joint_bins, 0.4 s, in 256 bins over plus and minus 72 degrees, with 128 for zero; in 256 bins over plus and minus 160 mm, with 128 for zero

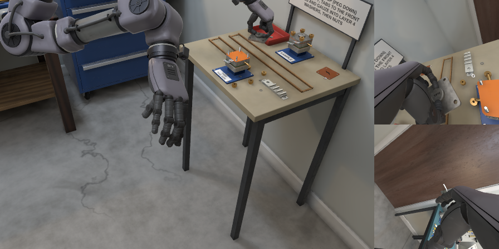R joints -17 26 135 159 94 -157, 339 -368 291, -13 -48 -87, 90 -42 10, 96, tips 15 -12 123, 26 105 124, 5 106 125, -16 106 122, -40 102 103. L joints -42 36 105 10 -25 28, 260 443 128, 1 0 -100, -100 -6 -1, 13, tips 15 -26 109, 22 -65 110, 5 -45 63, -12 -42 56, -28 -40 51. Torso joints 734. Base. Camera 670 -828 797, -37 65 -66, 85 52 3

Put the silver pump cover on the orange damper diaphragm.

128 128 128 128 128 128 255 128 128 128 128 128 128 128 128 128 128 128 128 128 128 128 129 145 134 207 122 30 0 128 128 128 128 128 128 128 128 128 128 128 128 128 128 128 128 128 128 128
